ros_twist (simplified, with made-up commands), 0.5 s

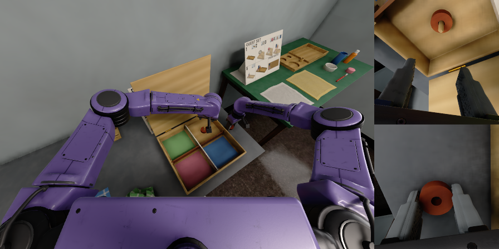R 552 -286 13, 0 1 -100, -51 86 1, 40. L 524 -109 145, 36 -8 -93, 23 97 0, 56. Base. Head 0 57. Camera 120 0 710, 54 0 -84, 0 -100 0

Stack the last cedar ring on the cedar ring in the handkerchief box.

right_twist: {linear: {x: 0.000, y: 0.001, z: 0.081}, angular: {x: 0.00, y: 0.00, z: 0.00}}
right_gripper: {position: 0.031}
left_twist: {linear: {x: -0.043, y: 0.074, z: 0.018}, angular: {x: 0.03, y: 0.11, z: 0.00}}
left_gripper: {position: 0.056}
cmd_vel: {linear: {x: 0.000, y: 0.000}, angular: {z: 0.000}}
head: {pan: 0.00, tilt: 0.00}
